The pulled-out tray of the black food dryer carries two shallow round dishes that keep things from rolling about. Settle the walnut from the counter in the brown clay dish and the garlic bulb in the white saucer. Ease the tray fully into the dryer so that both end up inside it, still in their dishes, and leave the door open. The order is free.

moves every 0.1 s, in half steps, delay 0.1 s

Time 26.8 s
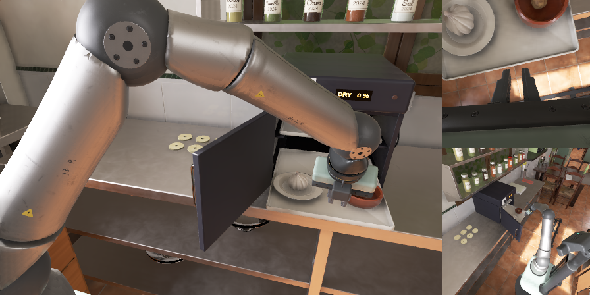C528 R564604378518589541592500460016e476509331

R491566496500486500497
R497544501500492500500
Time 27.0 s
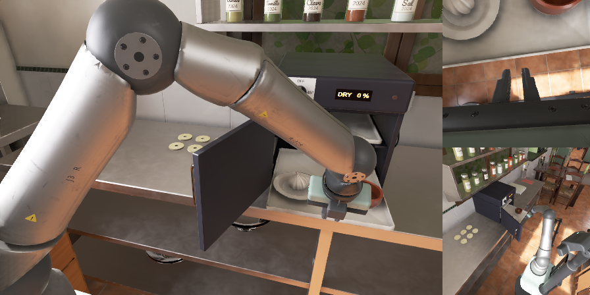C528 R561613376515589543595499468016e480511329

R499526502500496500500
R500512500
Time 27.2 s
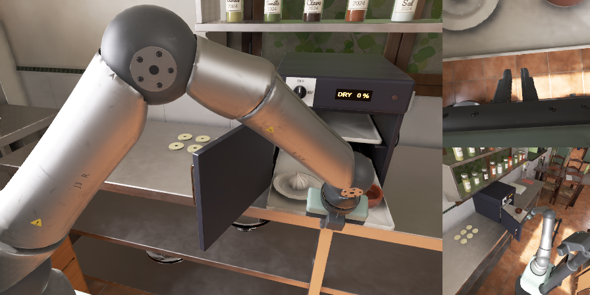C528 R561618376514589543596499471013e483513329

hold
hold
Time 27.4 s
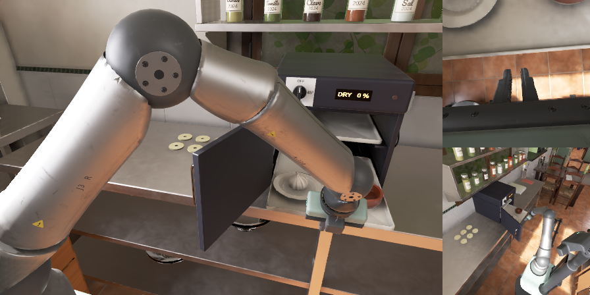C528 R561620376513589543596499472013e483514329

hold
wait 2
R502500505
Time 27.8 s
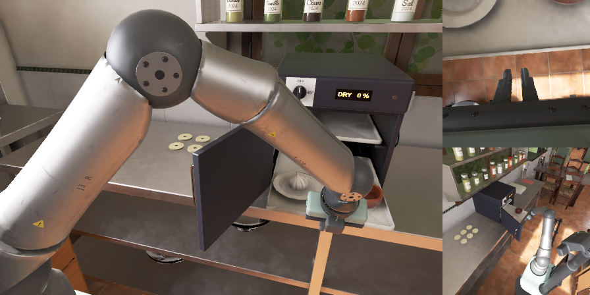C528 R561620376513589543596499472013e483514329

R502500510
R503500517
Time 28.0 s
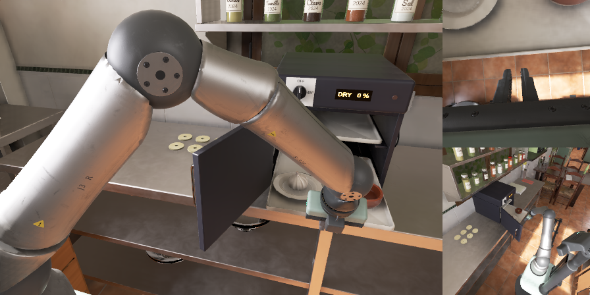C528 R561620377513589543596499472013e484514329

R505500522
R508502526502500501500
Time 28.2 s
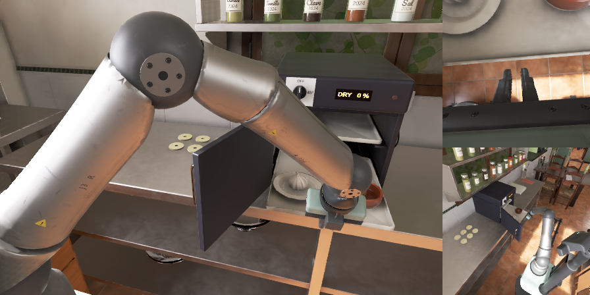C528 R562620379513589543596499472013e484515330

R509502528504500500500
R509500533507500499500
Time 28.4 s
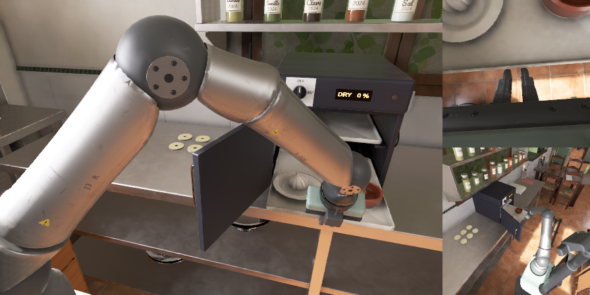C528 R563620382513589544596500472013e485516331

R510500540508500497500
R515500549508500497500
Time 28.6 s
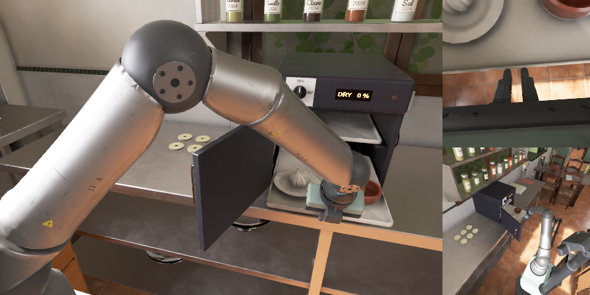C528 R563620386514587547596500472013e486517332

R517500557511500496500
R520502565512500497500
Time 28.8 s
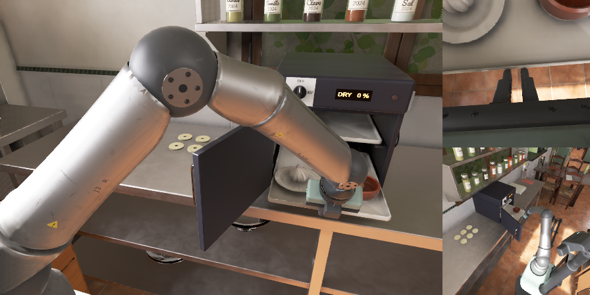C528 R565620392514586549596500472013e487518333

R521500568512500497500
R522502570513500495500
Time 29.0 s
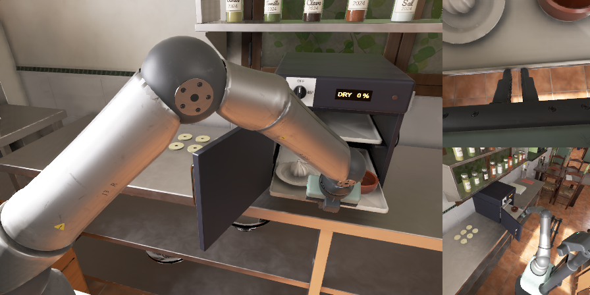C528 R567620399515583553596501472013e490521334

R521500572513500495500
R522500570512500497500
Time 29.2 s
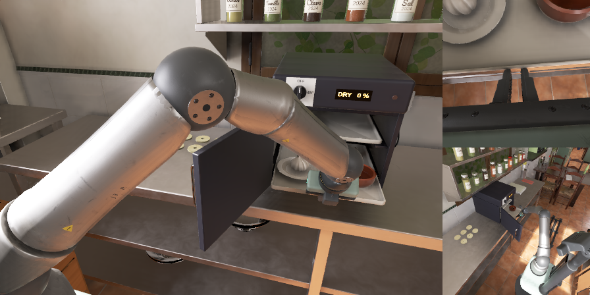C528 R570620407517580558596500472013e492524336

R522500570513500495500
R522502570513500495500
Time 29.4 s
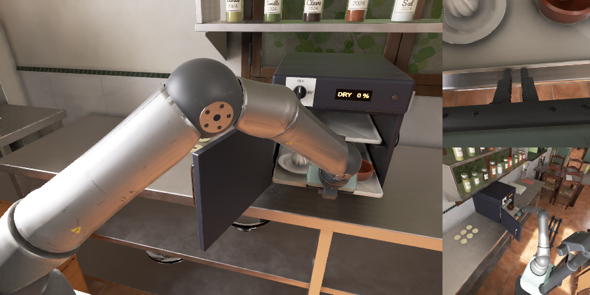C528 R572620415517577561596501472013e495528338

R520500569512500497500
R519502567512500497500
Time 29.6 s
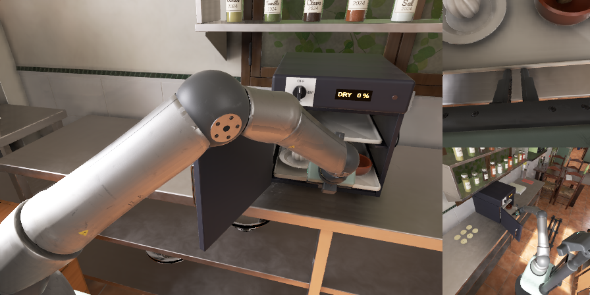C528 R575620423518574565596501472013e497532341

R518500560511500496500e513532528
R515500552508502497500
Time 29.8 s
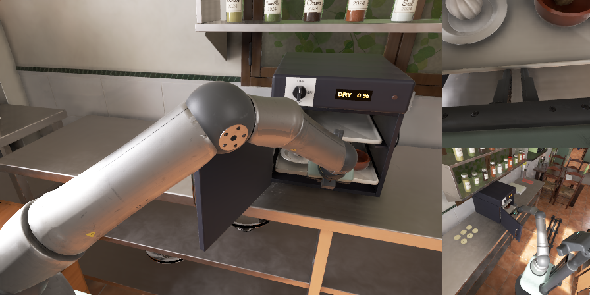C528 R577621430519571568596501472013e499536343

R512500545
R512502536503500499500
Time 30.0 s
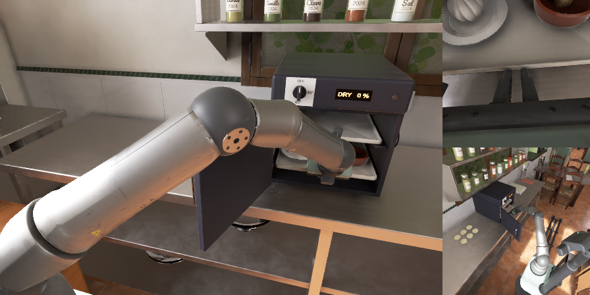C528 R578621435520569570596501472013e500539347

R510500531
R509500524
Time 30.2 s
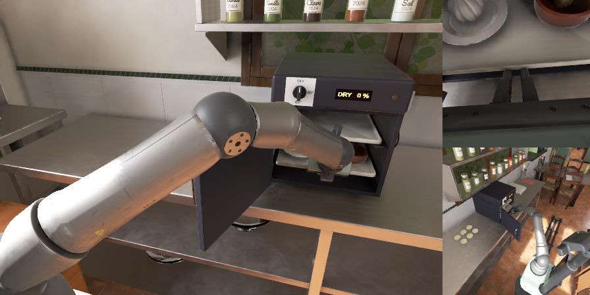C528 R579621439520568570596501472013e501542350

R506498520
R504500515
